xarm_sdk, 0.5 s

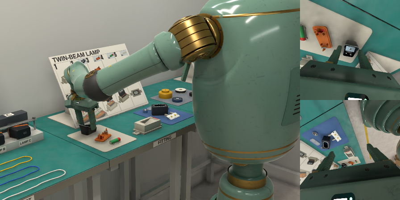R 370 -189 169, 7 35 -93, -99 17 -1, 100. L 579 188 36, 2 -18 -98, 99 14 0, 51. Base. Camera -591 1109 605, 64 -70 -31, -74 -68 0
right.set_servo_cartesian([369.7, -189.2, 169.0, -179.6, 21.0, -99.6])
right.set_gripper_position(773)
left.set_servo_cartesian([579.4, 187.6, 35.9, -179.7, 10.7, 98.0])
left.set_gripper_position(395)
base.move(0.0, 0.0, 0.0)

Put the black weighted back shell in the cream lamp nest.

right.set_servo_cartesian([369.6, -189.2, 168.9, -179.6, 21.0, -99.6])
left.set_servo_cartesian([579.4, 187.4, 36.2, -179.9, 10.6, 98.0])
left.set_gripper_position(225)
base.move(0.2, -0.1, 0.0)
